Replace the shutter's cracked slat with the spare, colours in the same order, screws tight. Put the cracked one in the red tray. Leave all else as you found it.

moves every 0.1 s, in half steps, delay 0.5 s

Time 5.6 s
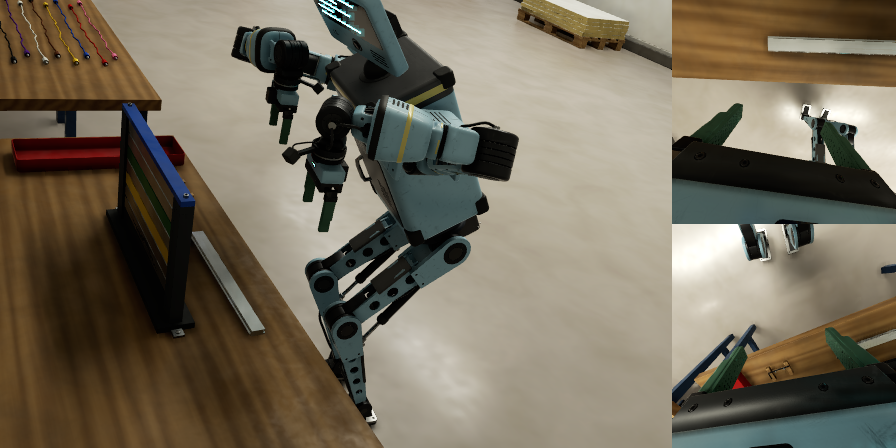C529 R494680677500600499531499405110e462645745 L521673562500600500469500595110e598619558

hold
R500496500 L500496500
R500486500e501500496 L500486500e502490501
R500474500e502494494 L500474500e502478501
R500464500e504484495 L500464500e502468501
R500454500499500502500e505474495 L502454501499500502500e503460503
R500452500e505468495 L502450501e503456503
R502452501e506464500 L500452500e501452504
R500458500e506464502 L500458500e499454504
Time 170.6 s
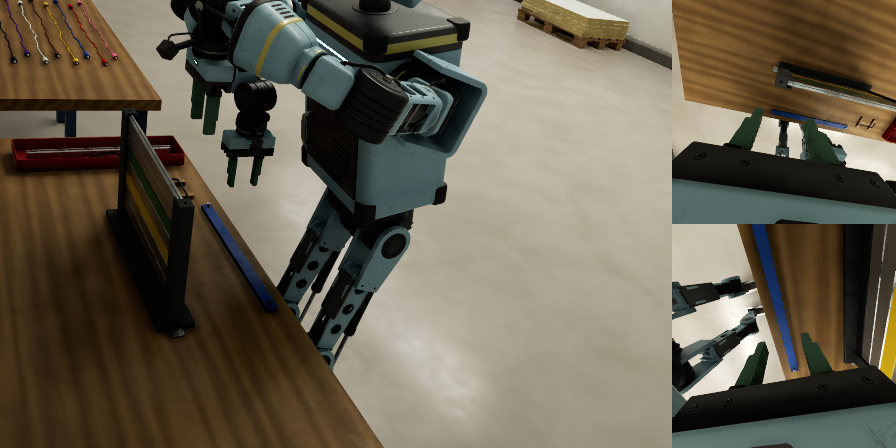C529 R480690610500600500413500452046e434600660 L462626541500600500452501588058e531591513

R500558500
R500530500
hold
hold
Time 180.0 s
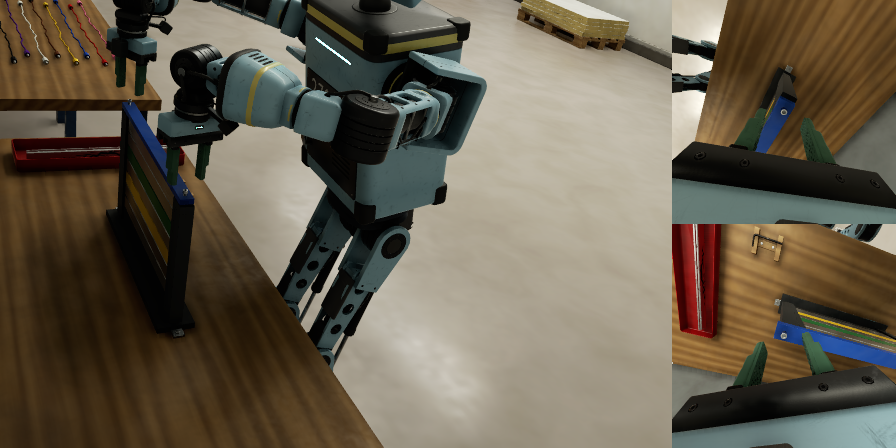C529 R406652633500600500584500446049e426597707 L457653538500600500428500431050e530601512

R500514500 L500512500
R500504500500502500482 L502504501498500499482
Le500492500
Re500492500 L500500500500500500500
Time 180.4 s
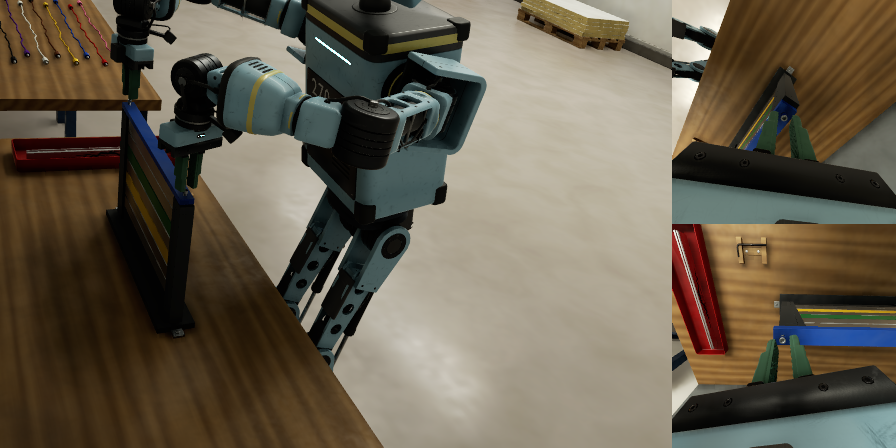C529 R406656632500600500566500425018e426599707 L458657537500600500438500422018e531602511

hold
hold
R501496498 L501496498
R501494496 L501494498
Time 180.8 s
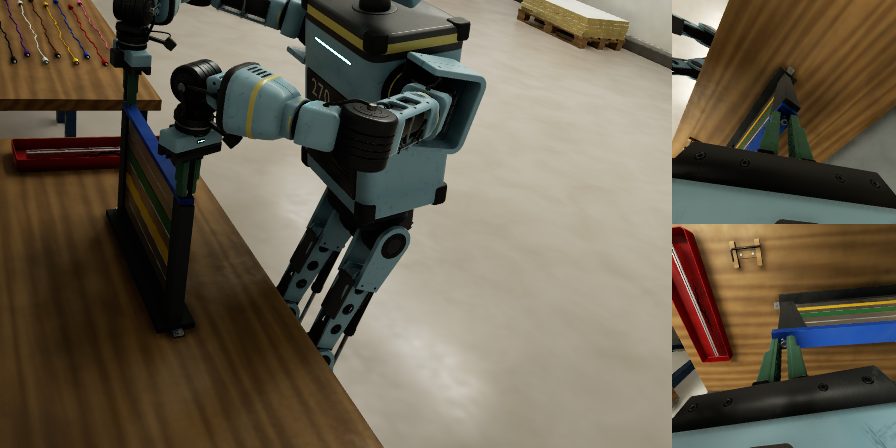C529 R406659632500600500561500421009e426600707 L458659537500600500439500421009e531604511

R503496490 L502494494
R504500487 L503500488
R503504490 L503504490
R501506498500508500500 L501508496500508500500
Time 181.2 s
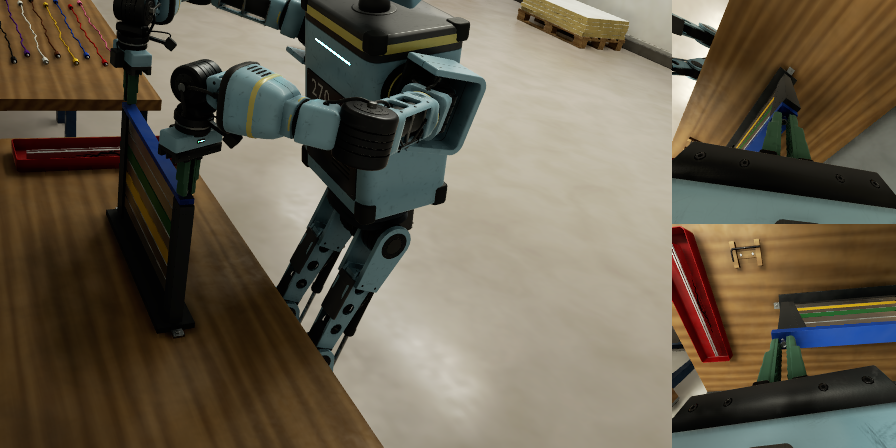C529 R407659632500600500561500421009e426599707 L458659537500600500439500421009e531603511

R499506502500544500500 L500506500500546500500
R502504499500580500500 L500504500500588500500e502502501
R500502500500598500500 L500502500499608502500
R498500499500602500500 L500502500499612502500
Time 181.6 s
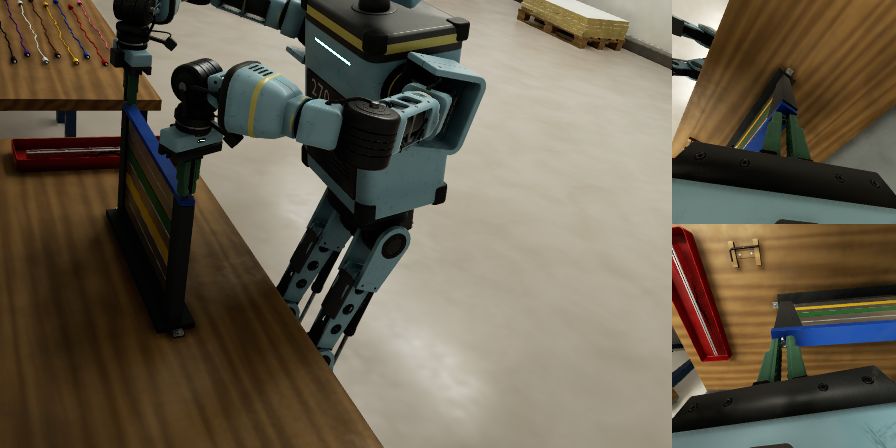C529 R407658631500600500561500421009e425599705 L458658536500600500439500421009e532603511

R500502500500602500500 L500502500500612500500e498502499
R500500500502600501500 L500502500498612499500
R500500500500600500500e501488498 L500502500498610499500
R501500498500602500500 L500502500500612500500
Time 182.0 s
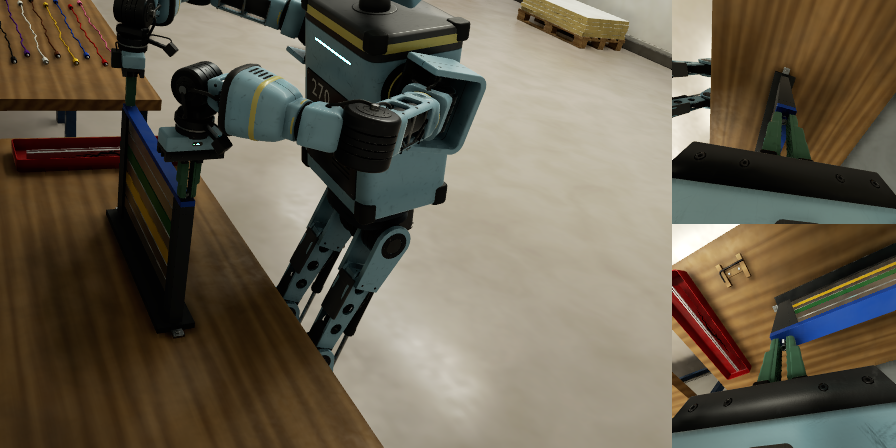C529 R407659630500600500524500403009e426599705 L459660536500600500410500456009e532603511

R501498498500602500500 L500502500500612500500e499502502
R500500500502602501500 L500502500500612500500
R500500500502604501500 L500502500500614500500
R500502500500602500500 L500502500498612499500e498500499
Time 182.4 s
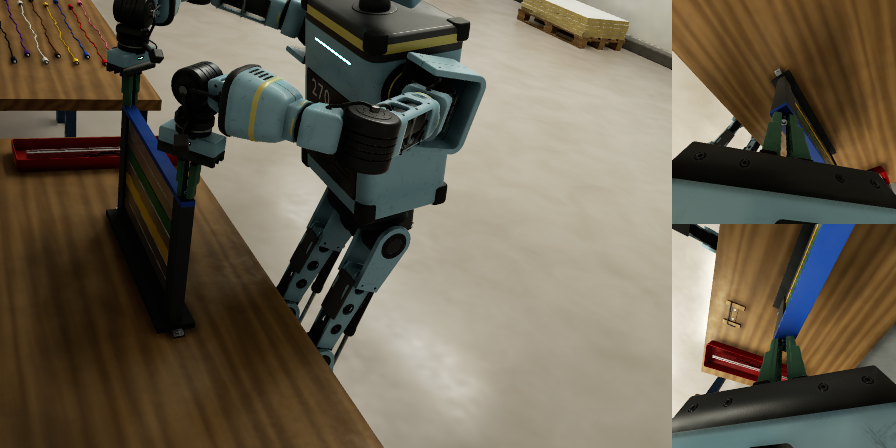C529 R407659631500600500457500410009e426598705 L459660536499600500404499529009e532604511

R500500500499602502500 L500502500498612499500
R500500500502602501500 L500502500500612500500
R499498498502602501500e503486497 L500502500500612500500e502502499
R501498498500600500500 L501502498499610502500
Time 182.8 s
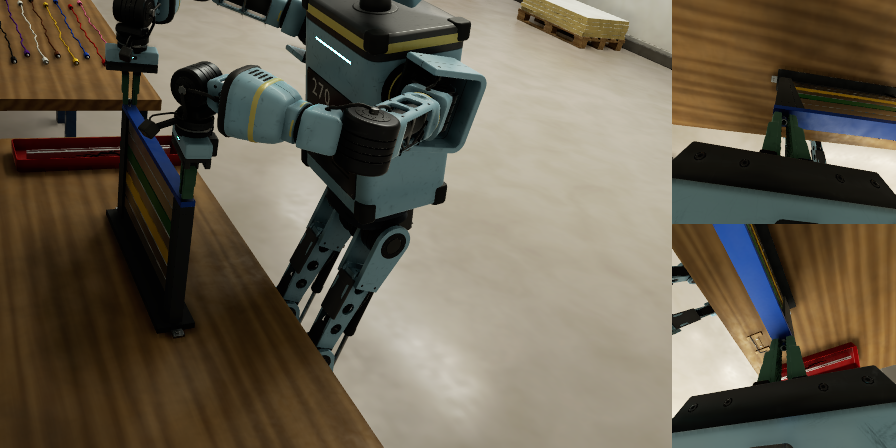C529 R407659631500600501403500475009e426596704 L458660536500600501469499595009e532605511

R500500500500602500500 L501502498499612502500
R500500500500602500500 L501502498498612499500e500500500
R500500500502602501500 L501502498498612499500
R500500500502602501500 L501502498500612500500
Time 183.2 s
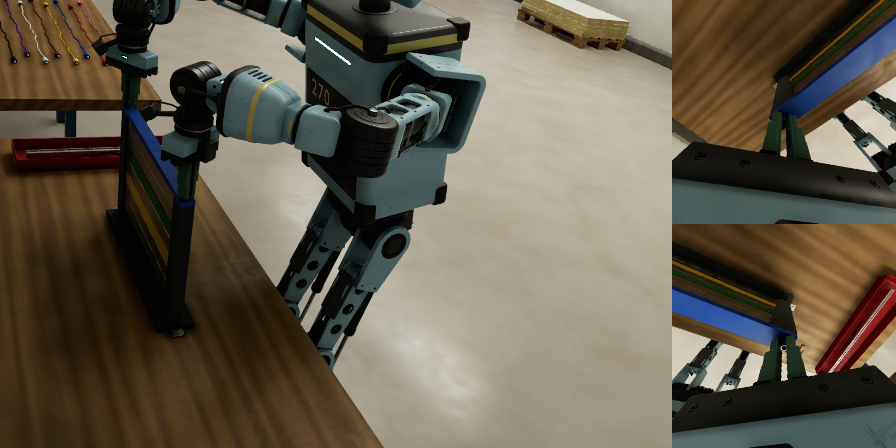C529 R407660631500600501414500551009e426595704 L458660536501600500552499586009e532606511

R501500498500602500500e503486497 L501502498500612500500e502500501
R501498498500602500500 L501500498498612501500
R500496500502600501500 L501498498499612502500
R500496500502602501500 L501496498500612500500e501498498
